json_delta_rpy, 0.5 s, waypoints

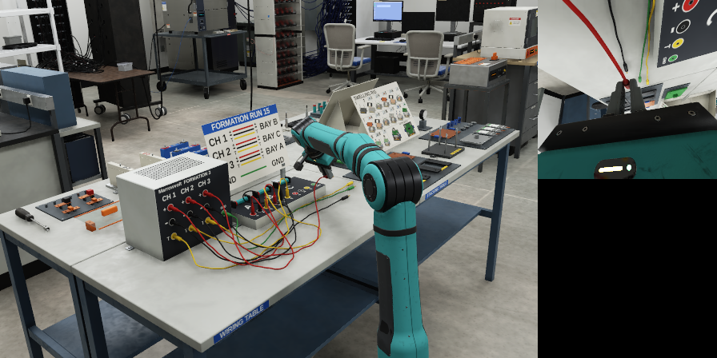R 557 -518 129, -5 -54 -84, 98 -17 5, 11. Camera -305 1071 795, 54 -76 -35, -83 -56 -5

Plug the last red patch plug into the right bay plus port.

{"arm": {"position": {"x": 75.5, "y": 24.8, "z": 9.5}, "rotation": {"roll": 39.4, "pitch": -8.8, "yaw": -11.4}, "grip": 0.00}}
